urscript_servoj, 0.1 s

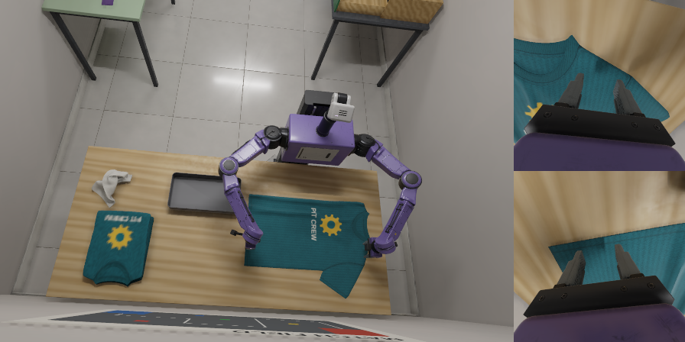R joints 97 52 81 81 -52 -106 -27, 579 -320 859, 0 0 -100, -100 1 0, 56. L joints 109 46 63 80 -46 -96 -33, 585 303 859, 0 0 -100, 100 -1 0, 56. Torso joints 642. Base. Camera 841 -426 2479, -38 7 -92, -5 99 10
servoj([1.6942, 0.9011, 1.4217, 1.4131, -0.8997, -1.8569, -0.4684]) # right
rq_move(104) # right
servoj([1.9058, 0.8079, 1.1009, 1.3893, -0.7943, -1.6760, -0.5744]) # left
rq_move(104) # left
set_torso([0.642])
set_base([0.000, 0.000, 0.0000])

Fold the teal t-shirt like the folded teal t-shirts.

servoj([1.6541, 0.8880, 1.4117, 1.3966, -0.9450, -1.7943, -0.5006]) # right
servoj([1.8607, 0.7964, 1.0964, 1.3686, -0.8320, -1.6220, -0.6039]) # left
set_base([0.000, 0.000, 0.0001])
